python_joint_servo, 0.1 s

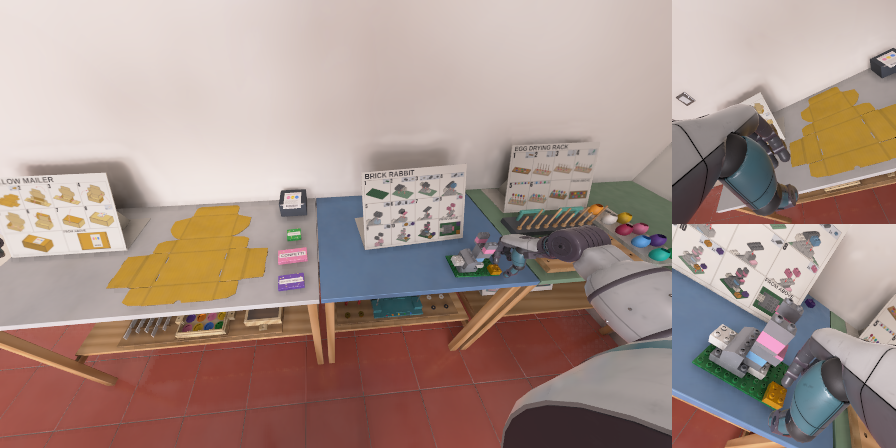R joints -16 51 36 103 52 -59 7, 438 -725 58, -7 -1 -100, 95 -29 -6, 23, tips 22 27 153, 22 88 155, 9 54 86. L joints 119 90 -91 121 75 -66 34, 589 478 394, 1 0 -100, -100 0 -1, 36, tips 21 -30 154, 30 -86 154, 5 -87 154. Torso joints 513. Base. Camera 170 -27 710, 69 -23 -69, -32 -95 0
right.servo_j([-0.279, 0.884, 0.625, 1.795, 0.915, -1.029, 0.118])
right.gripper.move(0.023)
right.move_thumb(0.022, 0.027, 0.153)
right.move_index(0.022, 0.088, 0.155)
right.move_middle(0.009, 0.054, 0.086)
left.servo_j([2.081, 1.578, -1.597, 2.104, 1.310, -1.152, 0.586])
left.gripper.move(0.036)
left.move_thumb(0.021, -0.030, 0.154)
left.move_index(0.030, -0.086, 0.154)
left.move_middle(0.005, -0.087, 0.154)
torso.move(0.513)
base.move(0.000, 0.000, 0.000)

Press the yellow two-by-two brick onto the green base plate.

right.servo_j([-0.293, 0.910, 0.626, 1.791, 0.947, -1.091, 0.127])
right.gripper.move(0.024)
right.move_thumb(0.021, 0.027, 0.153)
right.move_index(0.022, 0.089, 0.155)
right.move_middle(0.009, 0.055, 0.092)
left.move_index(0.030, -0.087, 0.154)
